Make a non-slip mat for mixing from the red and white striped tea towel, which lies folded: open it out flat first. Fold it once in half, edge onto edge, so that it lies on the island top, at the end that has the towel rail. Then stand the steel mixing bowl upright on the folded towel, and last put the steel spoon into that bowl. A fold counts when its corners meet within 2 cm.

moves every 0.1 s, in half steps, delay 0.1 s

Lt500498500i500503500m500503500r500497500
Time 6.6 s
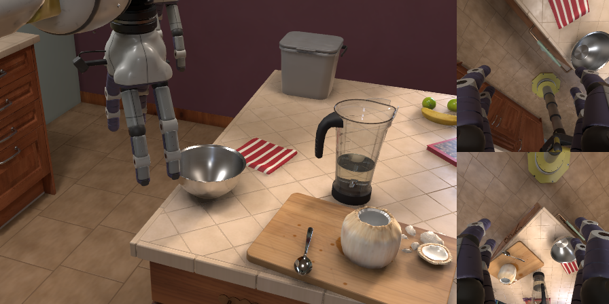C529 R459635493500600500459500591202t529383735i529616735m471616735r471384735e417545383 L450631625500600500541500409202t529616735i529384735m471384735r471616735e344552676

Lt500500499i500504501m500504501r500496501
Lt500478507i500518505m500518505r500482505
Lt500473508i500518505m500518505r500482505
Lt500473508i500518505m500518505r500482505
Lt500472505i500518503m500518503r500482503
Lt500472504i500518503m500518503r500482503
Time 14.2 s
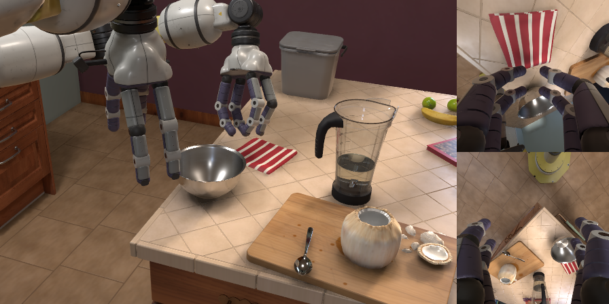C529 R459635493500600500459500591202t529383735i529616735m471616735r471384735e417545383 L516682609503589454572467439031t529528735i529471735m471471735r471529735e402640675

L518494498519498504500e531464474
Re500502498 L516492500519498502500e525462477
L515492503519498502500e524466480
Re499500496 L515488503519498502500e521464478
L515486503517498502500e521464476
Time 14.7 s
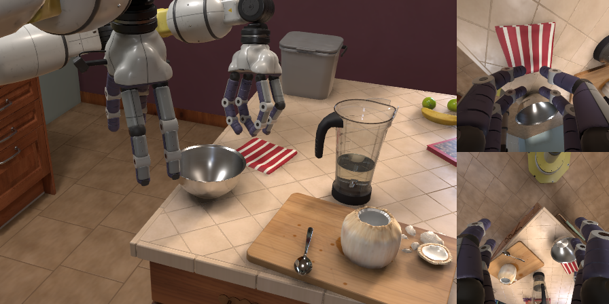C529 R459635493500600500459500591202t529383735i529616735m471616735r471384735e417545383 L521680610500596471574481435031t529528735i529471735m471471735r471529735e411628667

L514484507516496500500e516466482
L512484507516496500500e514466482
L512484507516498500500e514470480
L510484508515498501500e516474480
L510482508512496499500e511470485
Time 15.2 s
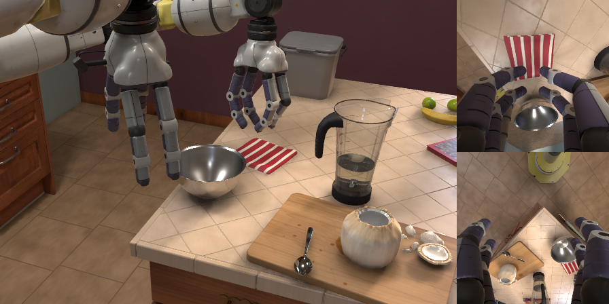C529 R459635493500600500459500591202t529383735i529616735m471616735r471384735e417545383 L524676612499599484575490435031t529528735i529471735m471471735r471529735e415621662

L508484508512496499500
L508484508512498499500
L508486506510498500500
L506488507510498500500e507478488
L506488507508498500500e505478488
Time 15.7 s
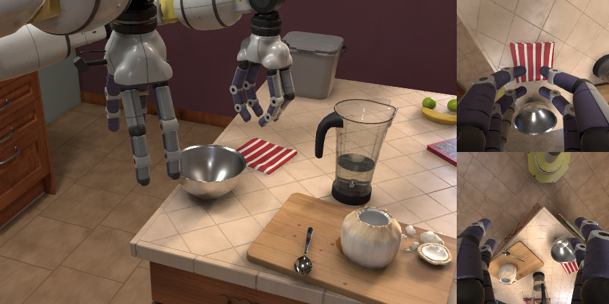C529 R459635493500600500459500591202t529383735i529616735m471616735r471384735e417545383 L526672615500600494577497437031t529528735i529471735m471471735r471529735e418615658

L505486505506498499500
L503492503506498499500
L501494504
L500496502504500499500
hold
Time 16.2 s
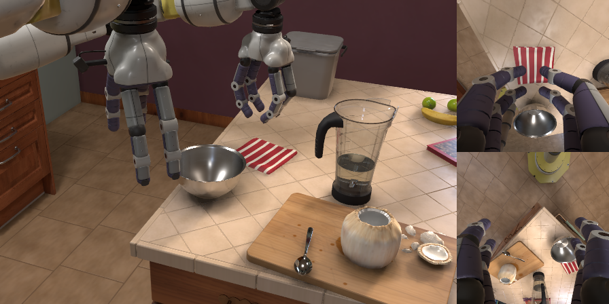C529 R459635493500600500459500591202t529383735i529616735m471616735r471384735e417545383 L527670617500600500578499438031t529528735i529471735m471471735r471529735e419612656

L502498500
hold
L500500500
hold
L500504500t500505500i500495500m500495500r500505500
L500516498t500515500i500486500m500486500r500514500
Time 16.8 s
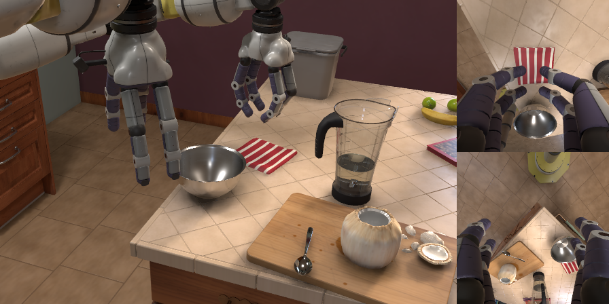C529 R459635493500600500459500591202t529383735i529616735m471616735r471384735e417545383 L527670617501600500578500438033t529529735i529471735m471471735r471530735e419611656

L501536498500498502500
L503564495500496502500
L504586493500494500500
L501592494
L501580496498496500500
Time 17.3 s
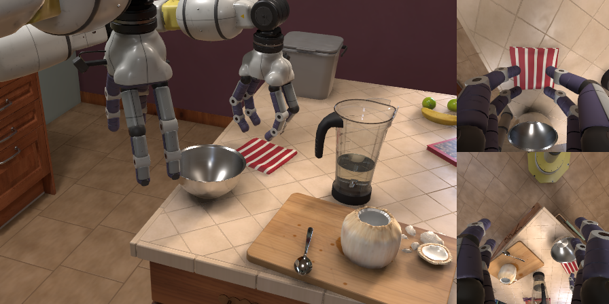C529 R459635493500600500459500591202t529383735i529616735m471616735r471384735e417545383 L528688615499600501580501440060t529543735i529457735m471457735r471543735e419619657

L501554498
L500534500
L498512500e494500508
hold
hold
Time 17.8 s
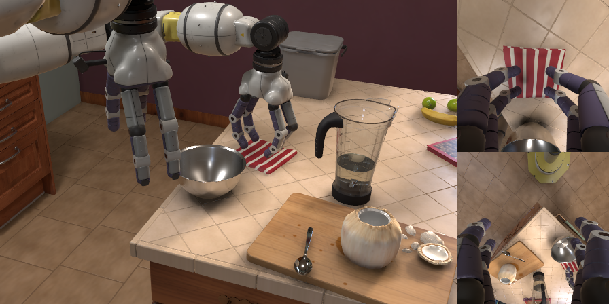C529 R459635493500600500459500591202t529383735i529616735m471616735r471384735e417545383 L528696615499600500581501441060t529543735i529457735m471457735r471543735e419623657

L500502500
hold
hold
L500508500
L500516500
